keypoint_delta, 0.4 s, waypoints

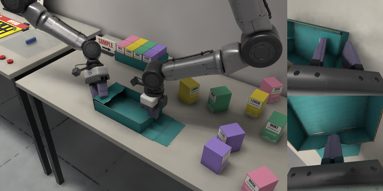R 41 666 745, 0 100 0, 58 0 81, 0. L -166 655 845, 18 78 -60, -68 54 49, 36. Base. Camera 715, 1 62 79, 100 -1 0

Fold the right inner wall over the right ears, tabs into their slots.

R499505499500500499500500499 L535508490434501520439534517 B500500500
